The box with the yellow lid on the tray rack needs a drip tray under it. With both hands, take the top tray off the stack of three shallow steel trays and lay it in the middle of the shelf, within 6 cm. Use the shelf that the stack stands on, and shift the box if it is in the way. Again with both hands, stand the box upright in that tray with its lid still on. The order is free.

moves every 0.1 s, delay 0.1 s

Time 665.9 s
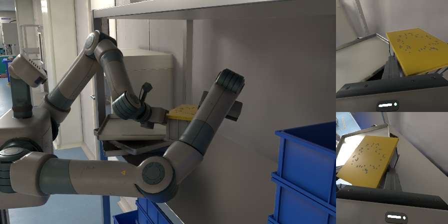C514 R533590534489572569595528486000e488596446 L501592551555544571582489444000e430520570

R484498545501484501500 L491497521500490498500
R481498544501485501500 L490498521500491497500e500500502
R478497542501486501500 L488497521500492497500e499498504
R476497541501487502500 L487497521500493497500e498497507
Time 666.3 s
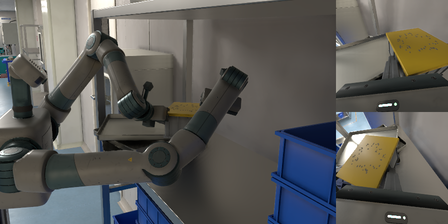C514 R531590548478572566596527503000e490592461 L496592560543544579590489457000e430520571

R474497540501488502500e500489533 L485497522500493498500e497496509
R473498540501489502500e499488529 L485497523500494498500e492493506
R471498538500490501500 L484497523499495498500e490491507
R469498537500490501500 L482497523500496497500
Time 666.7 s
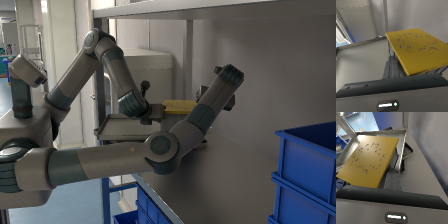C514 R526590560470572563595528514000e490588472 L489592568534544583594489468000e428518574

R467498536500491501500 L481498523500496497500
R466499536501491502500 L480498524500497498500
R466502534500492502500 L481501524500497498500
R467505532500493502500 L482505523500498498500
